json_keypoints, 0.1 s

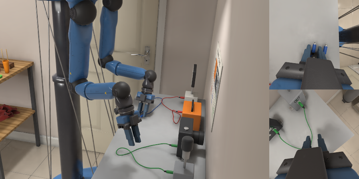R 366 -396 124, 33 -21 -92, -54 -84 -1, 26. L 314 43 18, -9 -37 -93, -97 26 -1, 26. Base. Camera 568 -1406 812, -19 90 -40, 97 22 4
{"right": {"points": [325.6, -370.7, 234.5, 378.2, -376.4, 124.4, 353.1, -415.1, 124.0]}, "left": {"points": [325.2, 87.5, 129.2, 292.0, 49.4, 18.0, 336.1, 37.5, 18.3]}, "base": [0.0, 0.0, 0.000]}

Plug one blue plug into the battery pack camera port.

{"left": {"points": [325.3, 87.4, 129.2, 304.5, 46.0, 18.1, 323.8, 40.8, 18.2]}}
